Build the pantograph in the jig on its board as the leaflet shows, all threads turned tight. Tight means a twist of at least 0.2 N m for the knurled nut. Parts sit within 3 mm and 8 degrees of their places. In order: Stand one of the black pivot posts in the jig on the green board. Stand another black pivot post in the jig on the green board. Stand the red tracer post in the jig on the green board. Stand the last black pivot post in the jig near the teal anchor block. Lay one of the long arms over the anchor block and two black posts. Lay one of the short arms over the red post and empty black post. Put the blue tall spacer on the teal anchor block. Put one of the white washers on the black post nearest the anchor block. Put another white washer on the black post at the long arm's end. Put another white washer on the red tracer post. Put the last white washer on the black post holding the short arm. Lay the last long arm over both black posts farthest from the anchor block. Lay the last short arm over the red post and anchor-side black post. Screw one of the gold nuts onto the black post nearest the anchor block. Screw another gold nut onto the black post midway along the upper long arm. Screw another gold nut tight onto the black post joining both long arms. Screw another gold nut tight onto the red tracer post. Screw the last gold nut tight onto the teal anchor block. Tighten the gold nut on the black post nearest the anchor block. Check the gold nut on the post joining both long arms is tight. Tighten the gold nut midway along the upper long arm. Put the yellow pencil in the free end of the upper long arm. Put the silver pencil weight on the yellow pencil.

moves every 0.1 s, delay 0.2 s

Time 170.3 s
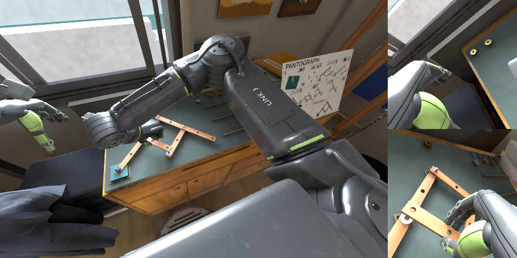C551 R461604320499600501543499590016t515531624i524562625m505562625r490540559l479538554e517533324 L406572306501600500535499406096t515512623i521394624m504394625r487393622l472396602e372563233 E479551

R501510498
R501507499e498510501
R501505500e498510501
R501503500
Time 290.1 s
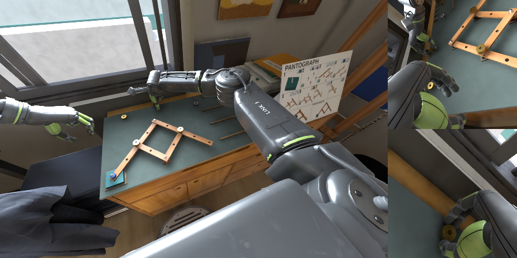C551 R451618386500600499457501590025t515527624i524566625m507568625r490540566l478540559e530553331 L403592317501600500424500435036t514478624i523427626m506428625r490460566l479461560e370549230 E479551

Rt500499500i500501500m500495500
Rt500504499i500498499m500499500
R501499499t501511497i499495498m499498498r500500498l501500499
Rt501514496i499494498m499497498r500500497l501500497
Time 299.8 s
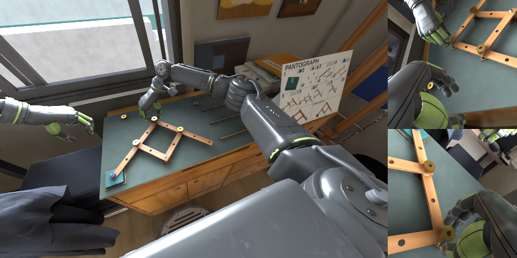C551 R455610355501600500410501456021t515526625i524562625m506562626r490540566l479539559e540561332 L403592317501600500424500435036t514478624i523427626m506428625r490460566l479461560e370548230 E479551

R501499500500531500500t503514496i498493498m500493497r500500497l501501498e519488502
R501499500500532500500l500500498
R501499500500533500500r500500497l500500498
R501499500500533500500i499492498r500500497l500500498
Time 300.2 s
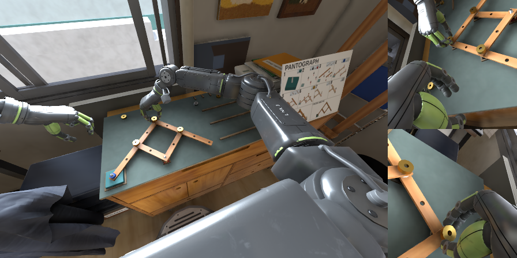C551 R455610355501600500400501494019t514528624i524561626m506562625r490540562l479540556e549558333 L403591317501600500424500435036t514478624i523427626m506428625r490460566l479461560e370548230 E479551

R501499499500532500500l500501498
R501499500500532500500
R501499500500532500500r500501498l500501498
R501499500500532500500
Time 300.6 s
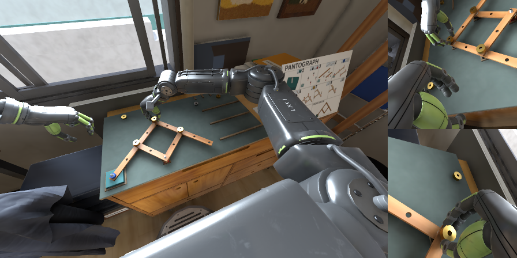C551 R455610355501600500409501541019t514528624i524560626m506562625r490540559l479540553e552552334 L403592317501600500424500435036t514478624i523427626m506428625r490460566l479461560e370548230 E479551

R501499500500533500500e482497500
R501499499500533500500r499501499l500501499
R501499499500532500500
R501499499500532500500t503515496i498492497r500502499e474499497
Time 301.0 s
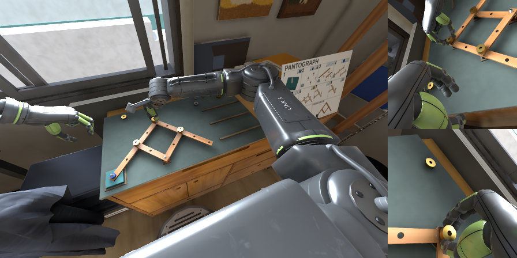C551 R455610355501600499438501579019t514527624i524560626m507562625r490541557l478541552e547551334 L403592317501600500424500435036t514478624i523427626m506428625r490460566l479461560e370548230 E479551

R501499499500532500500i498493497
R501499500501532500500t504515496i498492497
R501499500500532500500e470502493
R501498499500532500500t504516495m499492497
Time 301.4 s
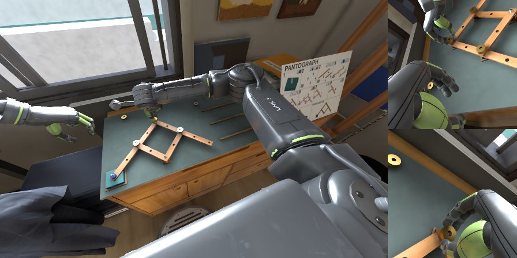C551 R455611355500600499482501598019t514527624i524560625m507562625r490542556l478542551e536551332 L403592317501600500424500435036t514478624i523427626m506428625r490460566l479461560e370548230 E479551

R502498499500532500500t504519495i498491497
R502499499500532500500t504516496
R501499499500532500500t503514497i498492498m500494498
R501499499500531500500e469505486
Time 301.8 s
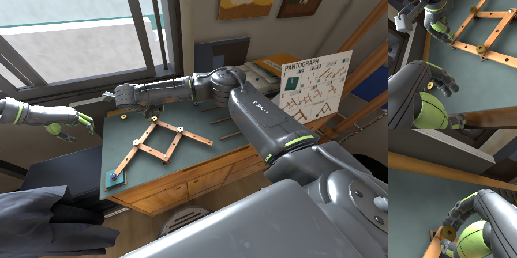C551 R455610355500600500531500595018t515528624i524560625m506562625r490543556l478542551e524552329 L403592317501600500424500435036t514478624i523427626m506428625r490460566l479461560e370548230 E479551

R501499499500531500500 Le500503501
R501499499500531500500
R502499499500531500500
R502499499500529500500t503516496i499491497m500492497
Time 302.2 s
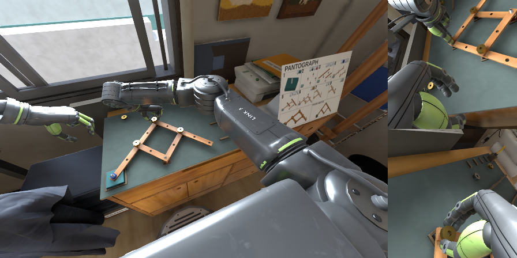C551 R455611355500600500572500570019t515528625i524560626m506562625r490543556l478542551e512555323 L403592317501600500424500435036t514478624i523427626m506428625r490460566l479461560e370549230 E479551

R502499499500518500500t503514496i499492497m500493497
Rt503516496i499491497
Rt503514496i498492497
hold
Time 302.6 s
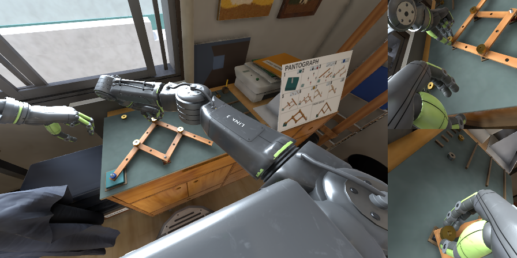C551 R456610355501600499593500537019t515528625i524560626m506562625r490543556l478542551e502557316 L403592317501600500424500435036t514478624i523427626m506428625r490460566l479461560e371549230 E479551

Rt502511497i499494498m499495498
R501498500500499500500t501504499i500498499m500498499
R501498500500498500500t500499500i500501500m500501500
R501498499501497500500t500497500i500503500m500503500
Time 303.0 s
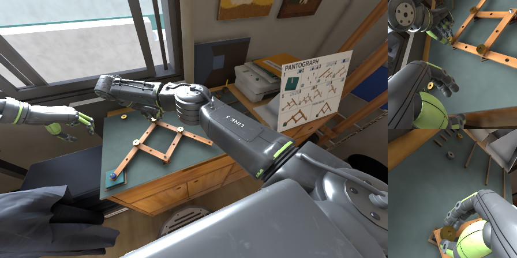C551 R456610355500600499593500537019t515527625i524560625m506562625r490543556l478542551e502557316 L403592317501600500424500435036t514478624i523427626m506428625r490460566l479461560e370549230 E479551

R502498499501494500500t500495500i500505500m500505500
R502498500500480501500t500494500i500510500m500508500r500500503l500498504e518496514
R501499500499464501500t500498500i500508500m500506500r500499504l500499503
R502499500500455500500t500501500i499504500m500503500r500498507l501498506e537490523
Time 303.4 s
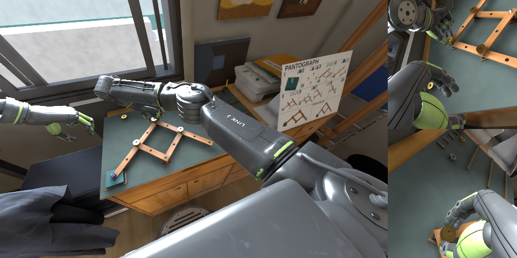C551 R456610355501600500591499542025t515524625i524563625m506565625r490543556l478542551e503557317 L403592317501600500424500435036t514478624i523427626m506428625r490460566l479461560e371549230 E479551

R502500499500451500500r500499504l500500503
R501499498499450500500r499500504l500500503
R500499498500449500500r500500502l500500502e543492516
R500499499500449500500r500500502
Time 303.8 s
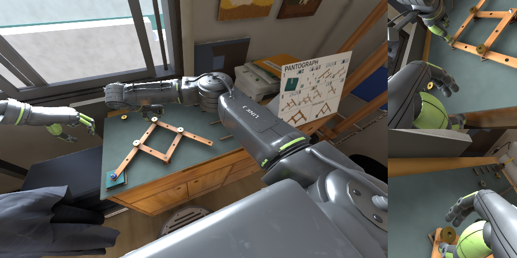C551 R455611355500600500549500587033t515523625i524571625m506571625r490541562l478540556e519554327 L404593317501600500424500435036t514478624i523427626m506428625r490460566l479461560e370549230 E479551

R501498499499449500500r500500502
R501498499499449501500r500500502l501500501e542497507 Le500500500
R501499499500449501500r500499501
R501499499500453501500r500499501
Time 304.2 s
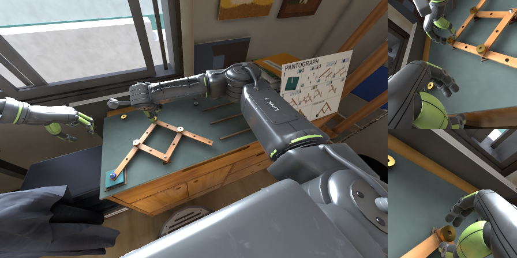C551 R455610355501600499474501597032t515523625i523570625m506571625r490541565l478540558e538551333 L403592317501600500424500435036t514478624i523427626m506428625r490460566l479461560e370549230 E479551

R501499499499457500500l500499501e518499501 Le501500501
R500498500499461500500
R500498501500464501500
R501499500500464501500
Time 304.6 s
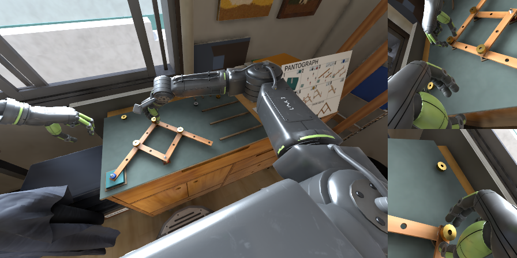C551 R455611354501600500417502556032t515523625i523570625m506571625r490540566l479540559e550550334 L403592317501600500424500435036t514478624i523427626m506428625r490460566l479461560e370549230 E479551

R502499500500464501500
R501499499500463500500e483529498
R501499499500461500500
R502500499500457500500
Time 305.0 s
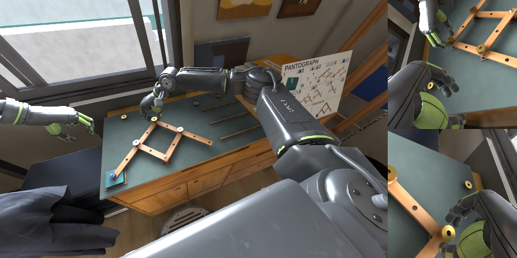C551 R455610355501600500400501505032t515523625i523570625m506571625r490540566l479539560e550555333 L403592317501600500424500435036t514478624i523427626m506428625r490460566l479461560e370549230 E479551

R501498499500466501500
R501499498500483501500
hold
hold
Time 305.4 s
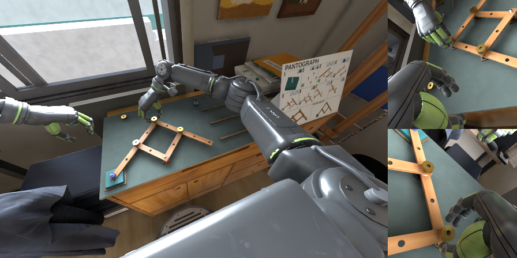C551 R455610355500600499413500451032t515523625i523570625m506571625r490540566l479539560e538562332 L403592317501600500424500435036t514478624i523427626m506428625r490460566l479461560e370549230 E479551

hold
hold
R501500500501501499500t500506500i500495500m500495500
R501501499
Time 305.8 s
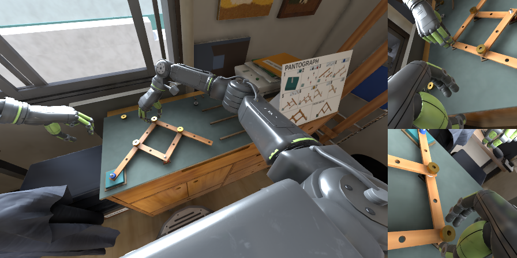C551 R455610355500600499415500448032t515523625i523570625m506571625r490540566l479539560e537562332 L403591317501600500424500435036t514478624i523427626m506428625r490460566l479461560e370549230 E479551

R501500499500501500500t500506500i500495500m500495500
R501499499500501500500t500500499i500495500m500495500
R501499500500501500500t500499500i500495500m500495500
R501499500500501500500i500494500m500499500
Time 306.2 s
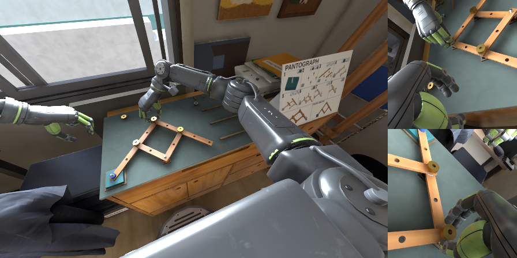C551 R455610355501600500414501449023t515528625i523566625m506566625r490540566l479539560e538562332 L403592317501600500424500435036t514478624i523427626m506428625r490460566l479461560e370549230 E479551

R501499499500502500500t501507499i500499499m500499499
R502499499500503500500t502516496i499497498m500497498r500500497l501501498
R502499499500507501500t502518495i499496498m500494497
R501499499501514501500t501515496i499494498r500500497l501500497
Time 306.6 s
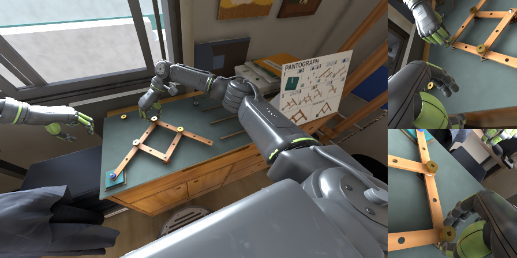C551 R455610355501600500413501450022t515526625i524562626m506563625r490540566l479539560e538562332 L403592317501600500424500435036t514478624i523427626m506428625r490460566l479461560e370549230 E479551

R501499500501522500500i499493498m499492497r500500497l500500497
R501499500500529500500r500500497e521493503
R501499500500532501500r500500497l500500498
R501499499500532501500r500500497l501501498
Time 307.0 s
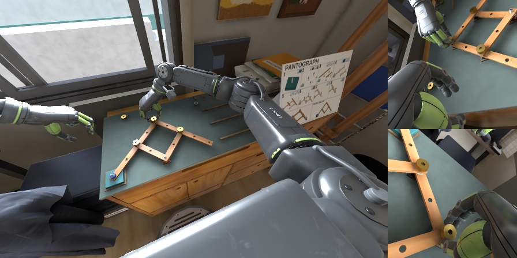C551 R455610355501600501405501469019t515529624i524563625m506564625r490540563l479539557e544562332 L403592317501600500424500435036t514478624i523427626m506428625r490460566l479461560e370549230 E479551

R501499499500532500500
R501499500500533500500r500501497l500501498
R500499500500533501500
R500498500500533501500t503514496l500500498e494489501
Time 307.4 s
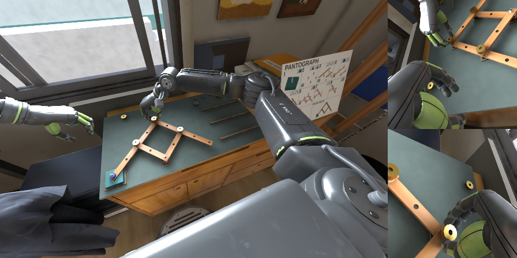C551 R455610355501600501401501517019t514529624i524562625m506563625r490540559l479540554e551557333 L403591317501600500424500435036t514478624i523427626m506428625r490460566l479461560e370549230 E479551

R501499500500533501500 Le500499500
R501499500500533500500t503516496i499493498m500492497r499501499l500501499
R500499500500532500500t503518495i499492498m500491497l500501499
R501500500500532500500t502516496i499493498m500492497
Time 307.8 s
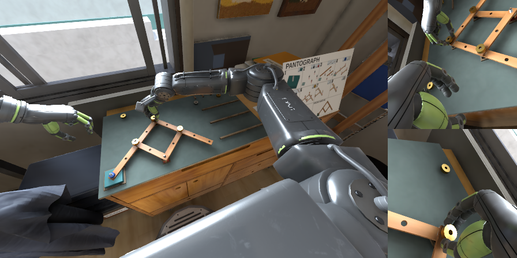C551 R455609355501600500421500561019t514529624i524562625m506563625r490541557l479541552e550552334 L403591317501600499424500435036t514478624i523427626m506428625r490460566l479461560e370548230 E479551

R501498500500533501500t503518495i499493498m500491497r500502499
R501499500500533501500t503520494i498492497m500490496
R501499500500533500500
R501499500500533500500
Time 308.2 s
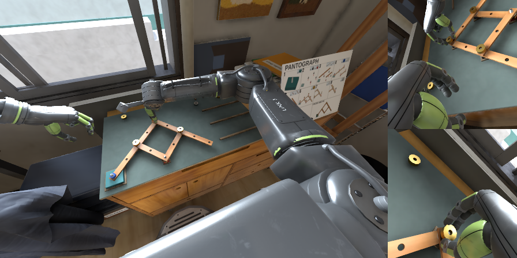C551 R455610355500600500458500591019t514529624i524562625m506563625r490542556l478542551e542553333 L403592317501600500424500435036t514478624i523427626m506428625r490460566l479461560e370549230 E479551

R501499500500533500500
R502499500500533500500e469503491
R502499499500532500500 Le500501500
R502499500500532500500t503517495i499493498m499491496e469503489
